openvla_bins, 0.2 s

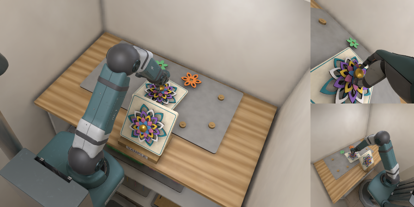R 29 -83 1457, -6 58 81, 50 -68 53, 23, tips 15 20 125, 16 73 126, 6 43 74. Base. Camera 1209, 7 -59 -81

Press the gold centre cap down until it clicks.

128 128 128 128 128 128 60 128 128 128 128 128 128 128 128 128 128 128 128
